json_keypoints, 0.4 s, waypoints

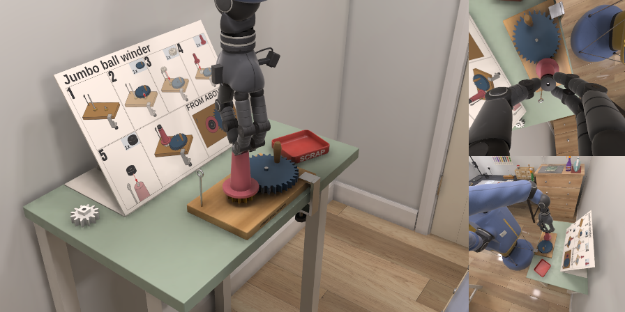R 592 53 156, 0 1 -100, -96 26 1, 19, tips 0 -22 176, 15 21 178, -15 19 178. Base. Camera -44 681 651, 62 -60 -51, -70 -71 -1
{"arm": {"points": [592.4, 52.3, 276.1, 610.8, 47.8, 155.9, 572.9, 58.1, 156.2], "thumb": [0.0, -21.8, 176.4], "index": [15.2, 20.9, 178.0], "middle": [-15.2, 19.2, 177.8]}, "base": [0.0, 0.0, 0.000]}

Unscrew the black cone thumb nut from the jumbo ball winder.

{"arm": {"points": [590.5, 53.4, 276.8, 600.8, 59.9, 156.8, 580.1, 47.2, 156.8], "thumb": [0.0, -13.3, 172.6], "index": [15.2, 12.2, 175.2], "middle": [-15.2, 13.4, 176.0]}}
